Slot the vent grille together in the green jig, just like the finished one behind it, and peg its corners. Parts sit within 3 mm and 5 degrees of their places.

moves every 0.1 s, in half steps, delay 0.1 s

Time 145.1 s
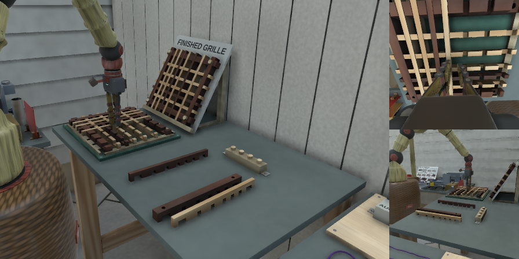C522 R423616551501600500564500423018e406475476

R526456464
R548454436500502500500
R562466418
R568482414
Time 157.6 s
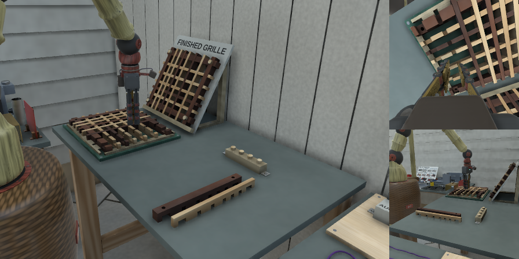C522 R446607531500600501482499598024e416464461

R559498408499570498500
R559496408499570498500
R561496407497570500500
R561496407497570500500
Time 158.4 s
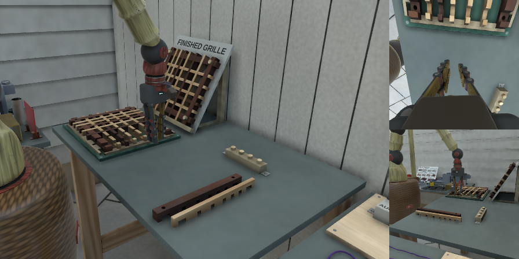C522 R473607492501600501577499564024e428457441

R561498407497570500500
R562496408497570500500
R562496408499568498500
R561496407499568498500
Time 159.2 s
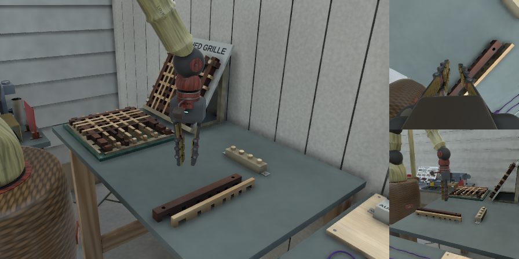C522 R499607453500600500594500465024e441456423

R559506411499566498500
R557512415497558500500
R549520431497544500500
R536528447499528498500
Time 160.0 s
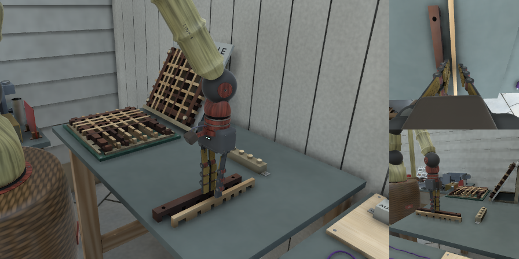C522 R514616432501600499565499424024e453463415

hold
hold
R499510498
R499522498
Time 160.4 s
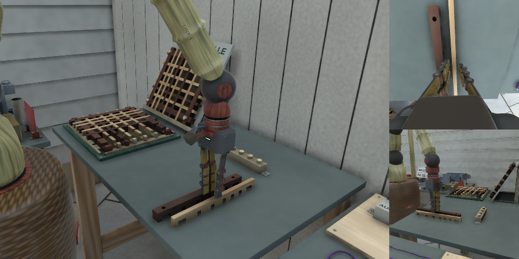C522 R514617432501600499566499425024e454464415

R499522498
R500510497
R498502497
hold
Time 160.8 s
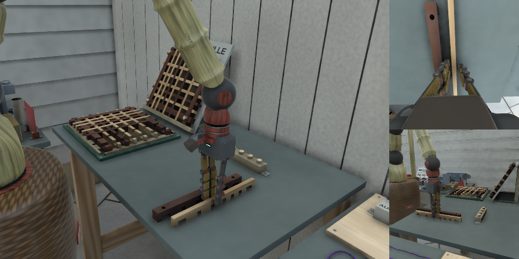C522 R514621432501600499566499425024e456466415

hold
R499498498500500500476
hold
hold
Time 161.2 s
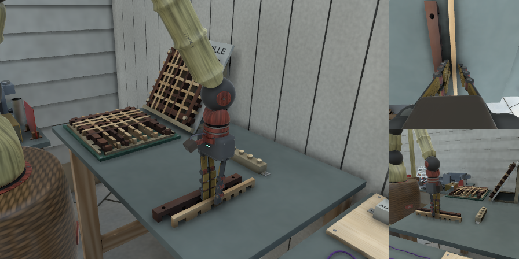C522 R514621432501600499566499425022e456466416

hold
hold
hold
hold
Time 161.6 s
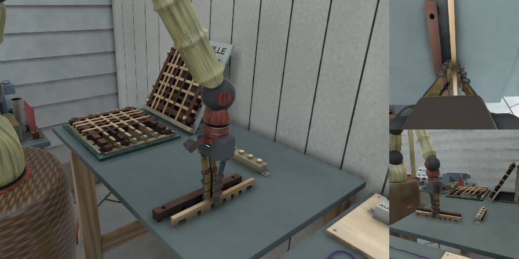C522 R514621432501600499566499425012e456466416

hold
hold
hold
R499478498
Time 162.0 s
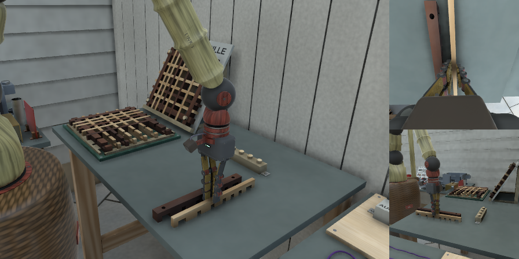C522 R514621432501600499566499425011e456466416

R496458501
R484440519500498500500
R470434541500492500500
R455446564500470500500
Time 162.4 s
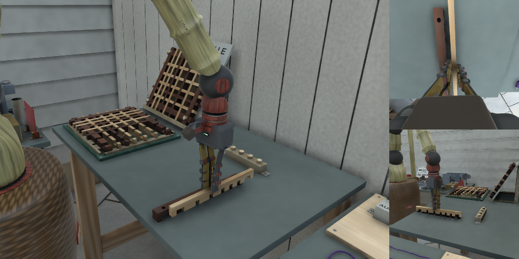C522 R510608438502600499569498428011e448459416

R442466581501448502500
R440484588501430502500
R442492586501422502500
R439496586501418502500
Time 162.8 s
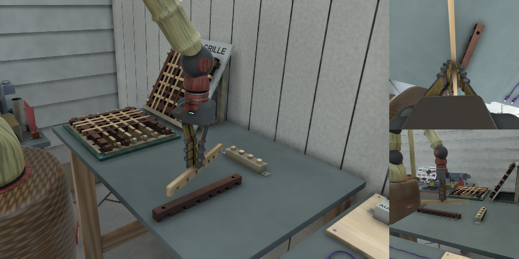C522 R499606454501600499594498465011e439456424

R439498586501416502500
R439498586501416502500
R439498586501418502500
R439498586503418500500
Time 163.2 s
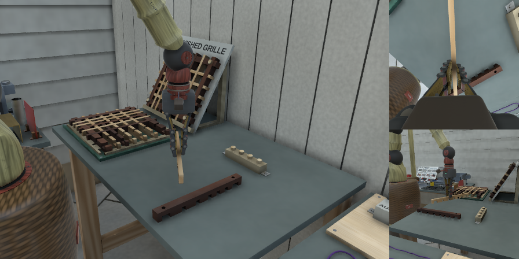C522 R486606473502600499597499526011e433456432

R439498586503416500500
R439498586501416502500
R442496586501416502500
R442498586502416503500
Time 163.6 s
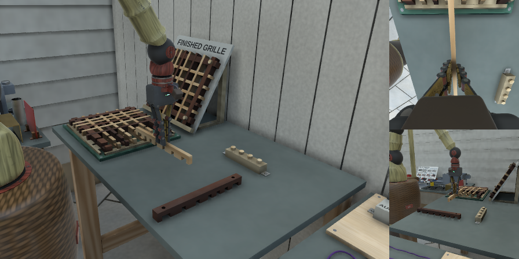C522 R473606492502600499564500577011e427457441

R440498588502418503500
R440498588503418500500
R439498586503416500500
R439498586501416502500
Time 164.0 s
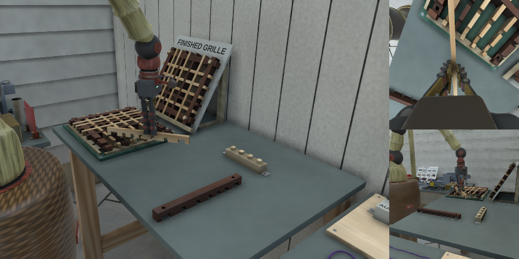C522 R460606511502600500507500600011e422459451

R440498585501418502500
R442498586501420502500
R444500583503426500500
R450506571503444500500
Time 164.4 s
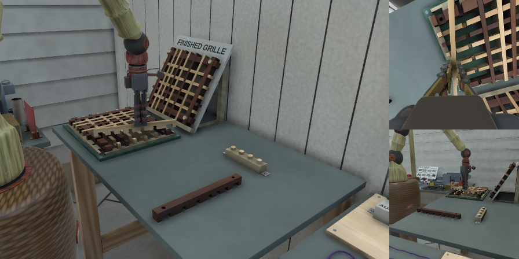C522 R448606530501600500451501587011e417464461

R459508556501464502500
R474510536501482502500
R487512517
R494508502
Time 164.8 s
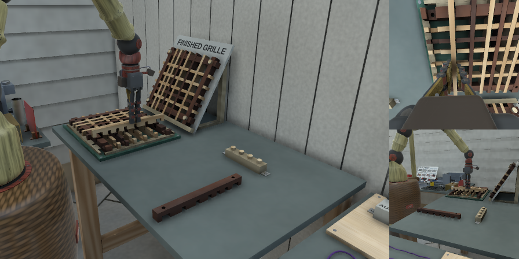C522 R442609539501600500436501577011e415468467

hold
hold
hold
hold
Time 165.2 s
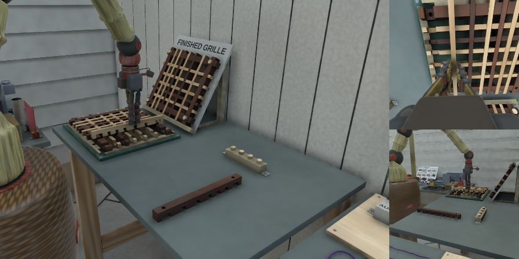C522 R442609539501600500437500577011e415468467

R499502498
R499506498
R499508498
R499506498
R498508497
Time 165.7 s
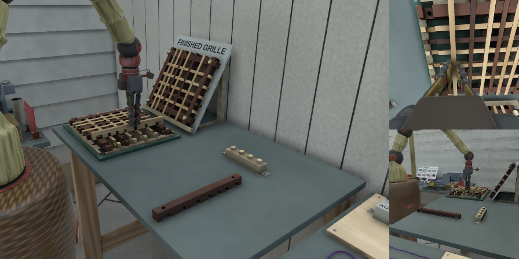C522 R442612539501600500437500577011e415469468

R499508496
R499510496
R498510497
R498510497
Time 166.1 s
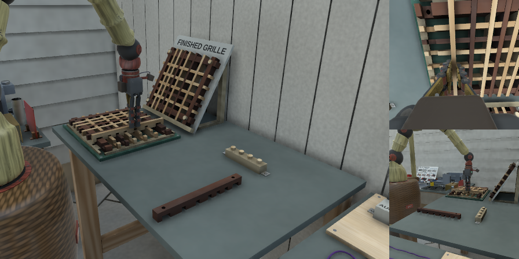C522 R442614539500600500437500577011e415471469

R499506498
R497502500
R499502498
R501502494
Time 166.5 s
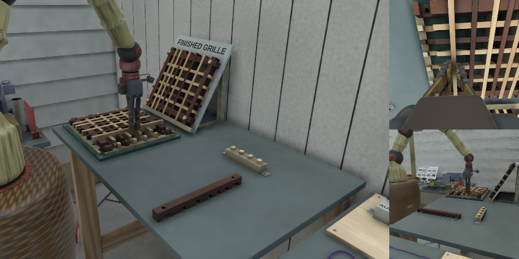C522 R442615539501600500437501577011e415472470

hold
R498502497
hold
R500500497
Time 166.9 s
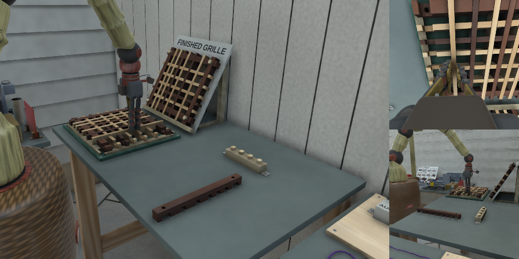C522 R442616539500600500437500577011e416472470

R500500497
R498500497
R498502497
hold
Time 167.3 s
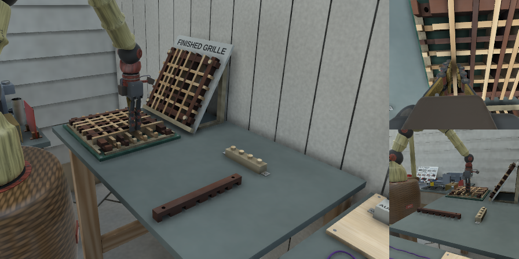C522 R442616539501600500437500577011e416472470

hold
R498498497502500499510
R498494497502500499507
R498482497
R497472500
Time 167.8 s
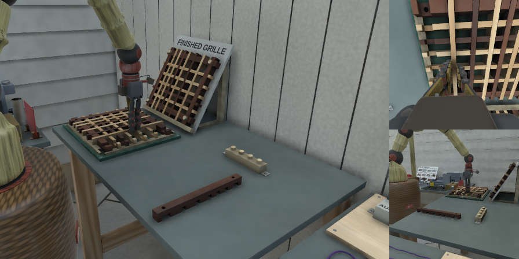C522 R442616539501600500437500577012e415471469

R490476510
R481492518
R486506515
R494514505
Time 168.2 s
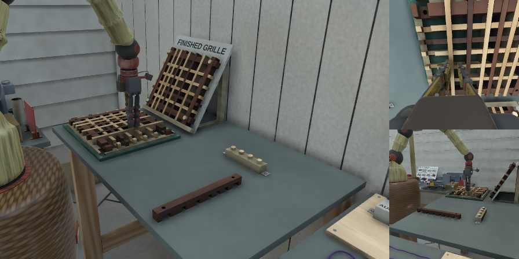C522 R439613542501600501437500577018e414472470

R499512498
R499506496
Re506506518
R498502497
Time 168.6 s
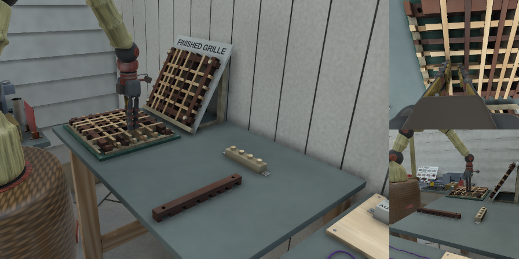C522 R439616542501600501437500577018e414472471

R499504498
R499506498
hold
hold
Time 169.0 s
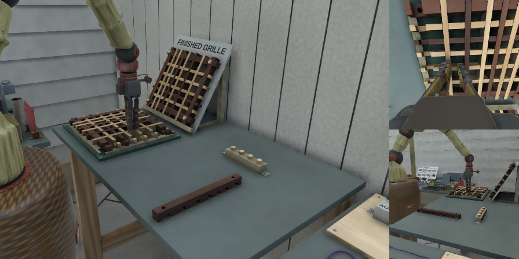C522 R439616542501600500437500577018e415473472

R499488496501502502518
R503470488501508502500
R521456460502526499500
R539454428502546499500
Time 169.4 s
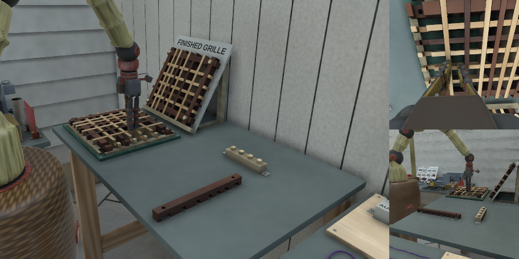C522 R440613541500600500440500580021e415469468

R551468409500566500500
R555482406500578500500
R555494406498582501500
R555496406498584501500
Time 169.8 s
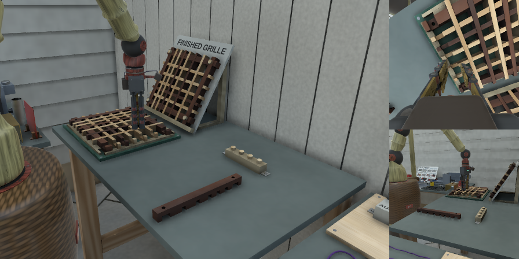C522 R451607522501600501487499599036e420461456

R555496406499584498500
R554496404499584498500
R556496403499582498500
R557496405497582500500
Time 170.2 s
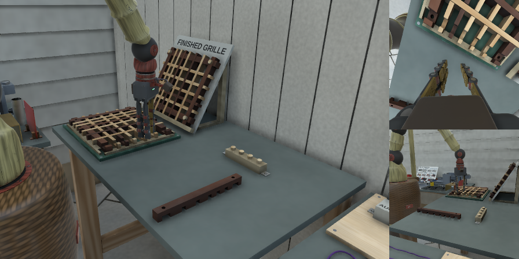C522 R463607502501600501548499588036e425457445

R557498405497584500500
R555498406497584500500
R554498404499582498500
R557496405499582498500
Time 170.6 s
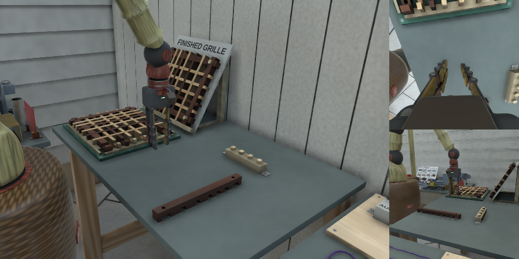C522 R476607482500600501590499544036e430455435

R557496405499584498500
R557498405497584500500
R554500404497584500500
R555500406499582498500
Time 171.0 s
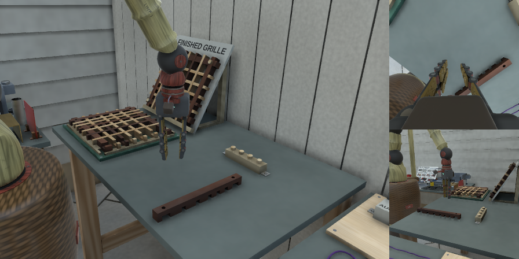C522 R488607462501600500598500482036e436455426

R555506406499580498500
R553512410497574500500
R544522424497556500500
R533530444499536498500
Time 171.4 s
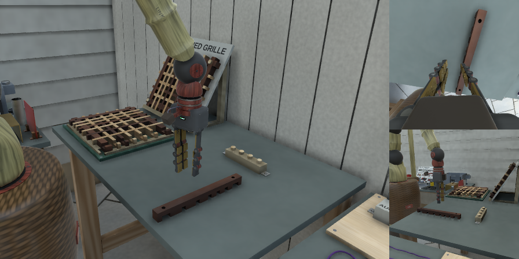C522 R501611441500600500571500429036e443457418

R517530468499520498500
R506524488
R500512497
R499502498
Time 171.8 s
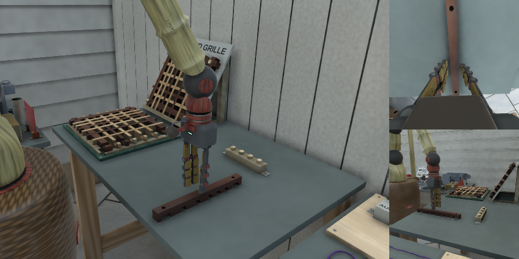C522 R503616437501600500564499423036e448460417

hold
hold
R500510497
R500522497
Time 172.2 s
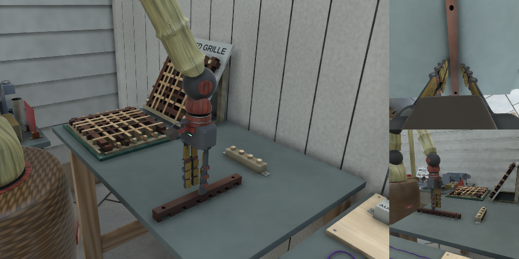C522 R503616437501600499564499423036e448461418

R499522498
R499512498
hold
hold
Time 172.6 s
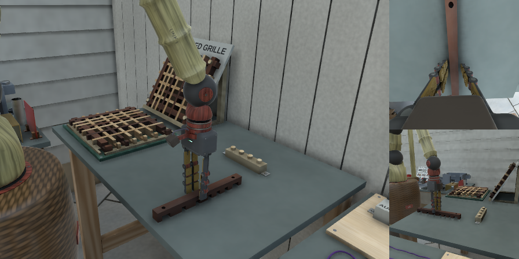C522 R503621437501600499564499423036e450463419

R499496498500500500464
hold
hold
hold
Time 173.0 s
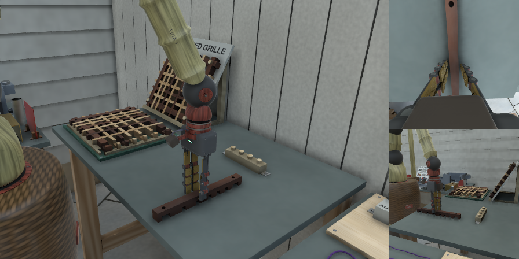C522 R503621437501600499564499423036e450463419

hold
hold
hold
hold
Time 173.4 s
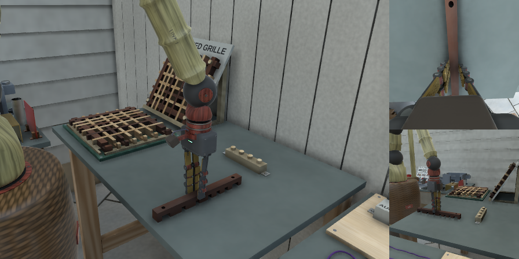C522 R503621437501600499564499423023e450463419

hold
hold
hold
hold
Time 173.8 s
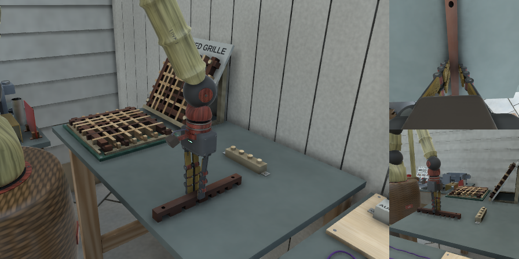C522 R503621437501600499564499423023e450463419

R498480497
R497460500
R487440517500498500500
R474434539500492500500
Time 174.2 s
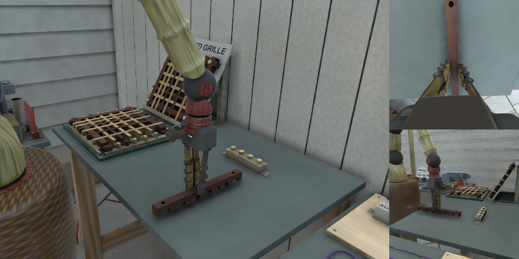C522 R502614439501600499565499424023e446459418

R463446561500468500500
R455466574501440502500
R455482577501426502500
R457490573501420502500
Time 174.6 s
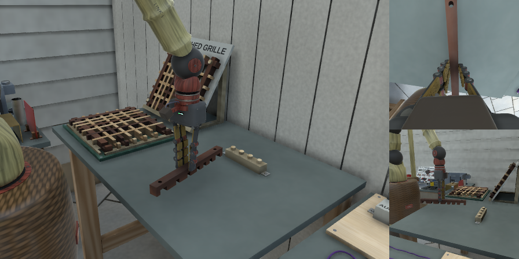C522 R494606454502600499588498453023e437454423

R457496568502418503500
R457496568502420503500
R456498569501420502500
R457498570501418502500
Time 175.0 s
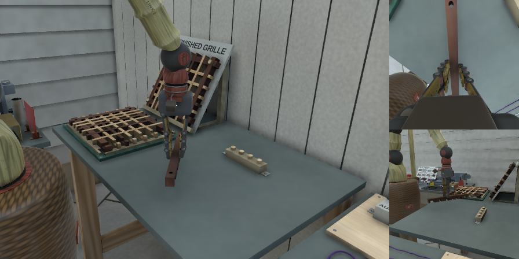C522 R485606469501600499599500511023e433454430

R457498570501418502500
R457496570501420502500
R456496569501420502500
R457496568501420502500
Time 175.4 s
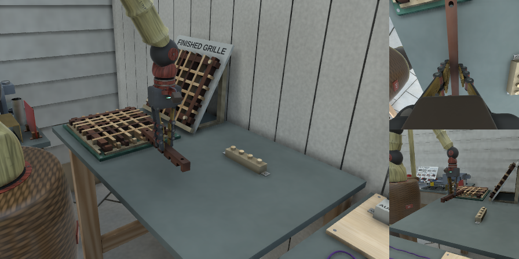C522 R476606485500600498575501566023e429456438

R457496568501420502500
R459498569501420502500
R459496569501420502500
R456498569501420502500
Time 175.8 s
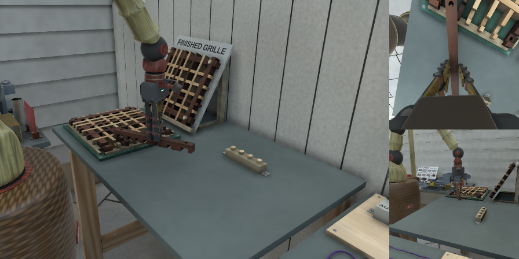C522 R467606500501600498525502597023e425458446

R456496569500420500500
R459496569500420500500
R459498569501422502500
R459502566501426502500
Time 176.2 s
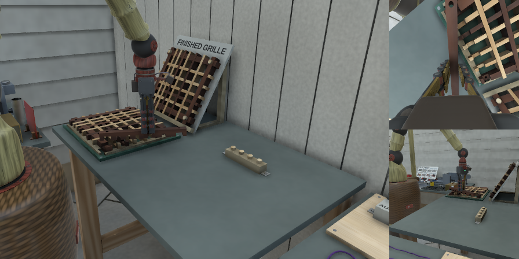C522 R457606517502600497459503591023e421461454

R462504560501440502500
R466506552503458500500
R477510534503478500500
R489512515
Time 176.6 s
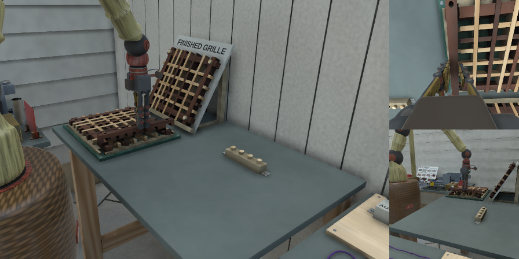C522 R451608527503600498437503577023e418464461

R498506504
R499498498
hold
hold
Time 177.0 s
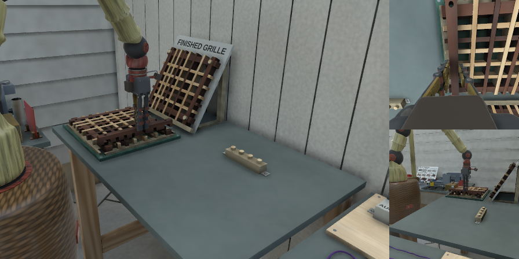C522 R451609528502600498437503577023e418465462

R498498497
R498502497
R498506497
R499508498
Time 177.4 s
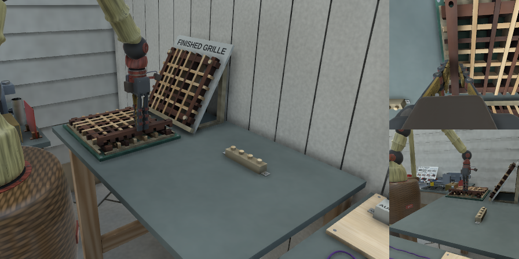C522 R451610528502600498437503577023e419466462

R499508498
R498506497
R498506497
R498506497
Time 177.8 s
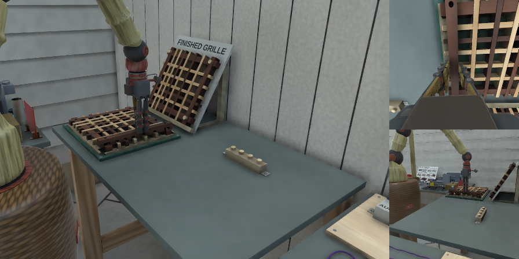C522 R451613528502600498437503577023e419467463

R499508496
R499506498
R499504498
R497502500
